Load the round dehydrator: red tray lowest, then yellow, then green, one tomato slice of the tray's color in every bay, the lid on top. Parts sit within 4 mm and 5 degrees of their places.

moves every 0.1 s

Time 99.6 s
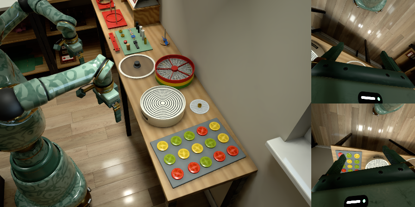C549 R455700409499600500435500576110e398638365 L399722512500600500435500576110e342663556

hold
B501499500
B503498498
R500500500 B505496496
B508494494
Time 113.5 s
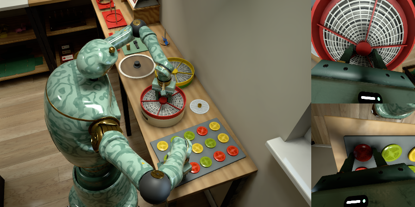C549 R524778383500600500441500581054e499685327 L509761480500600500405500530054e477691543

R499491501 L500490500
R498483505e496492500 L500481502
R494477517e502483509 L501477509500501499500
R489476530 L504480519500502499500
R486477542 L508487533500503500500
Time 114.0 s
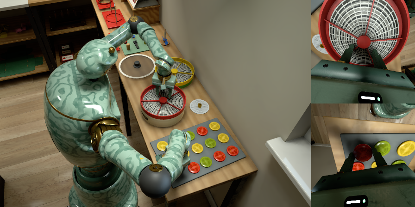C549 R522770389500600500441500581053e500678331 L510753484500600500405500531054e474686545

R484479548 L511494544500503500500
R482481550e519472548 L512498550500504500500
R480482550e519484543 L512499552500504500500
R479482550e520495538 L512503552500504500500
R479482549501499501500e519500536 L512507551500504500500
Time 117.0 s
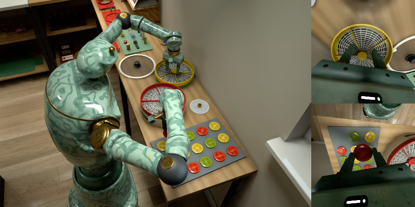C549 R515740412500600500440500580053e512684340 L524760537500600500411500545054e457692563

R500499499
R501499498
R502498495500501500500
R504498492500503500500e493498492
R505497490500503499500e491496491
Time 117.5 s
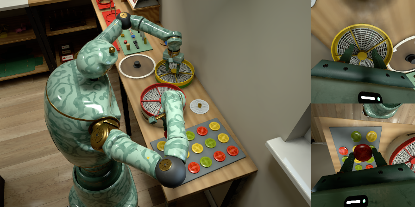C549 R516740410500600500442500582053e510684339 L524760537500600500411500545054e457692563

R506496488500503499500e489496490
R506495485500504500500e487496488
R507495483500505500500e486497488
R507494481500506500500e484497486
R507494480499506500500e484498486
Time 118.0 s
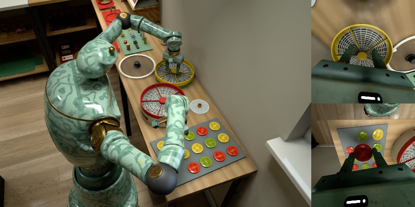C549 R520737402500600501449499586053e503682332 L524760537500600500411500545054e457692563

R507493479499506500500e483498486
R506493477500507500500e482499487
R505493476500507500500e481501485
R505494475500507500500e480500486
R504495476499507500500e481501487
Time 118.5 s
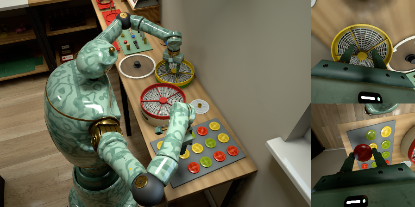C549 R523734390500600501460499592053e494683324 L524760537500600500411500545054e457692563

R503495476499507500500e481502487
R501496476499507500500e482503488
R500497476499507500500e482503489
R499499477499507500500e483505490
R499500478500506500500e482506490
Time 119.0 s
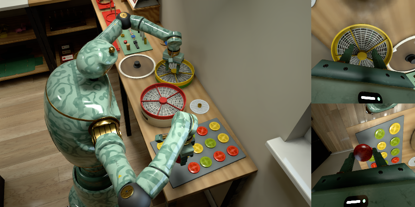C549 R523733378500600501471499596053e484685318 L524760537500600500411500545054e457692563

R498502479500505499500e482506491
R497504480499505499500e483507491
R496507482499504500500e488513492
R497510487e497525492
R498511493500499500500e504532494
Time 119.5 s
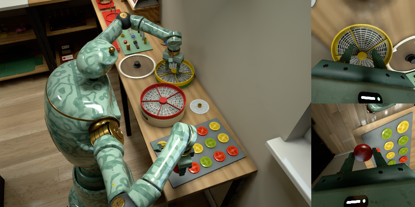C549 R522737370500600501476499597053e478693313 L524760537500600500411500545054e457692563

R499509498500497500500e509532497
R499507501499496500500e511526500
R499506503499496500500e510519501
R500506504500496500500e510514501
R501505505500495500500e509511503
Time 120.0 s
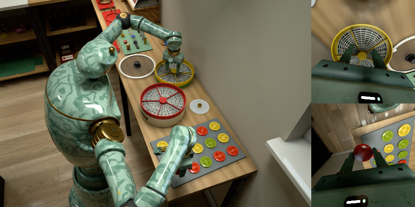C549 R523741371500600501469499595053e482705313 L524760537500600500411500545054e457692563

R501504507500494500500
R501504508500494500500
R502503508500493500500
R502502508500493500500e509503504
R502501508500493500500e510503504
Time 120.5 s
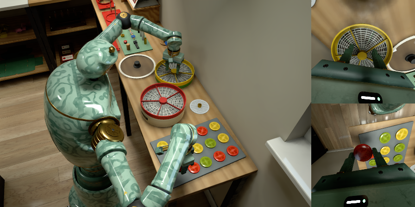C549 R524742375500600500458500591053e487708315 L524760537500600500411500545054e457692563

R502500507500493500500
R502500507500493500500
R503498506500494500500
R502498505500494500500
R501498505501495500500e505498502
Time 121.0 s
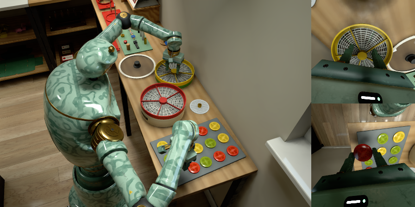C549 R525742378500600500448499585053e492711317 L524760537500600500411500545054e457692563

R502498504500495500500
R502497502500496500500
R501497502500496500500e502495500
R501497501500497499500
R501497501500498499500
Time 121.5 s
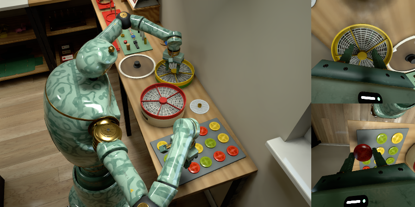C549 R526741379500600500442500581053e493709318 L524760537500600500411500545054e457692563

R501498500500498500500
R501498500
R500498500500499500500
hold
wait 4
R499499499
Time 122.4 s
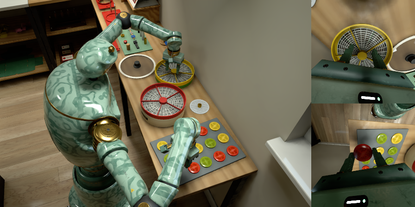C549 R526740380500600500440500580053e494709319 L524760537500600500411500545054e457692563

hold
hold
hold
R496500508 L501502506
R493502517 L503505514500501500500
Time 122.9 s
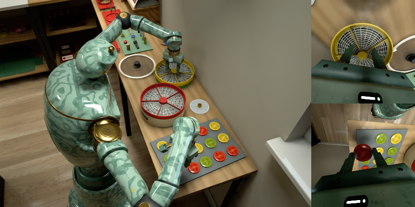C549 R525740381500600500440500580053e494709319 L524761539500600500411500545054e457692563

R489503529 L505508521500502500500
R486504538 L506508524500502500500
R483506545 L505507521
R481507548501499501500e536498534 L504505515500501499500
R480506550 L502502508
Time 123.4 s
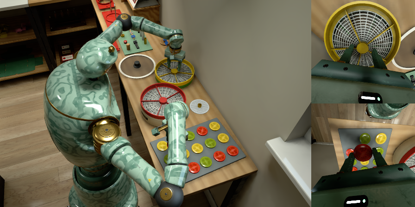C549 R518744403500600500440500580053e510710331 L527765548500600500412500548054e457695564

R481505550 L500500503
R481506551
R481507550
R481506550e526502556
R481506551e521502560
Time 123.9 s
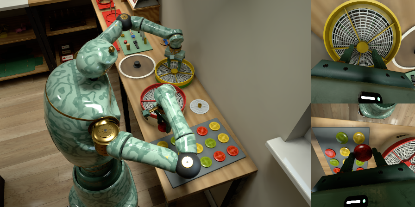C549 R508747429500600500440500580053e527708358 L527765549500600500412500548054e457695564

R480506552e516502561
R480506551e511501560
R481506551e506502559
R482506550e501503558
R483506547e497503552
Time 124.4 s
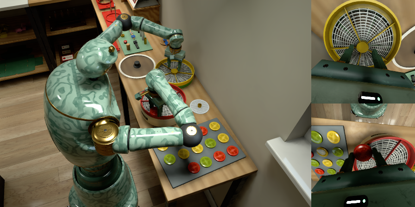C549 R498750455500600500440500580053e532709389 L527765549500600500412500548054e457695564

R484505541e495504544
R488503532e494504534
R492502522
R496501511
hold
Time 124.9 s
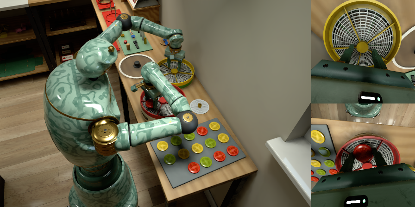C549 R494752467500600500440500580053e530710405 L527765549500600500412500548054e457695564

R500500500500500501500
R500500500
R500500500500500500500
R499499500
hold
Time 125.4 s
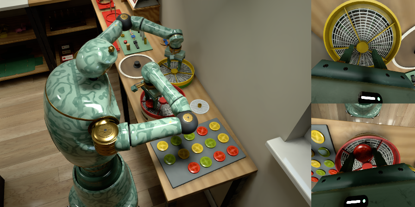C549 R494752467500600500440500580053e530710405 L527765549500600500412500548054e457695564

hold
hold
hold
R500500500
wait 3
R501508501
R502516501
R502518500
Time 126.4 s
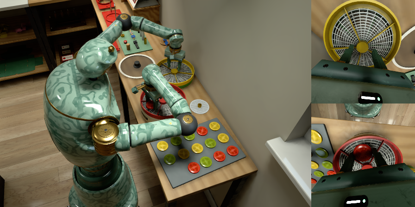C549 R494756468500600500440500580053e529713405 L527765549500600500412500548054e457695564

R500515500
R499509500
R499504500500500500507
Re500505500
hold
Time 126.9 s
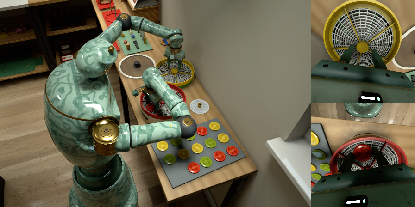C549 R494760468500600500440500580060e529717404 L527765549500600500412500548054e457695564

hold
hold
hold
R500489499
R501479496
R508477487
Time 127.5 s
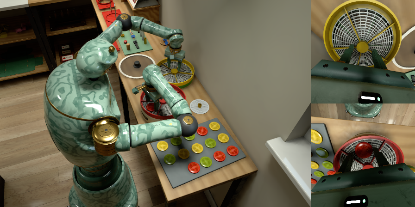C549 R495755467500600500440500580060e530713404 L527765549500600500412500548054e457695564

R515482475e506488471
R523489462e506497456
R528496454e504503446
R531500451e500506441
R531502450e496508439
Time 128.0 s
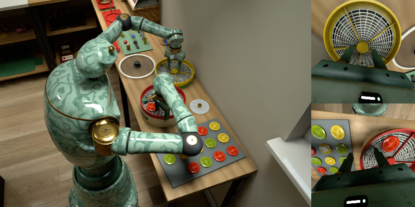C549 R508751446499600501440499580060e532712381 L527765549500600500412500548054e457695564

R530506450e491511440
R530511451e486514443
R531515452499501499500e481517447
R530518452e477519450
R529520452
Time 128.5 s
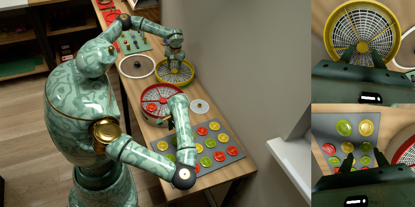C549 R524758421499600501440499580060e524720352 L527765549500600500412500548054e457695564

R530521453
R530521453
R529520453
R527519456e475508473
R525517460e478508478
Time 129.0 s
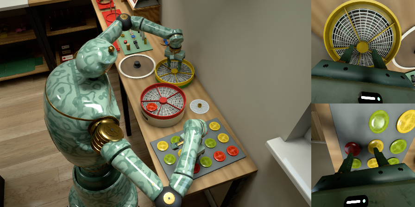C549 R539768397499600501440499580060e509725333 L527764549500600500412500548054e457695564

R519513470e484503484
R514509479e490500490
R507504489
R502501497500500499500
hold
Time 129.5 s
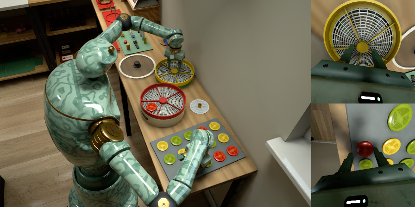C549 R544772390500600501440499580060e505726329 L527765549500600500412500548054e457695564

hold
R499500500
hold
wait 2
R498506502
R498512504
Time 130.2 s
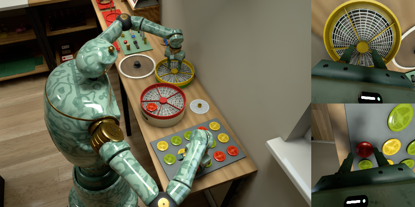C549 R543773390500600500440500580060e505726329 L527764549500600500412500548054e457695564

R498514504
R499512502500501500500
R499508500
R499504500
hold
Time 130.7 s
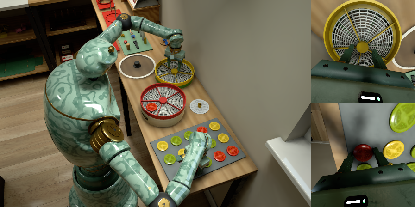C549 R543778391500600500441500581060e504729329 L527765549500600500412500548054e457695564

hold
R499500500500500500493
hold
hold
R500499500
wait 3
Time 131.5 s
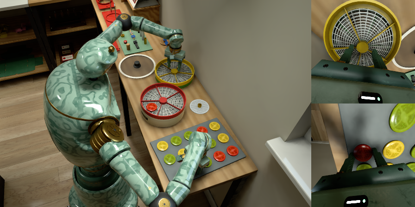C549 R543778391500600500441500581054e505729330 L527765549500600500412500548054e457695564

R499491501
R498482505500501500500
R496477517500504500500
R494476531500506500500
R492477543500508500500
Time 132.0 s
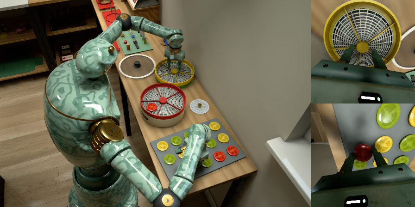C549 R542770398500600500445500583054e509727334 L527764549500600500412500548054e457695564

R491478549500510500500
R491480551500511500500
R491480552500511501500
R490480552501510501500e525487545
R490480552501510500500e522486546
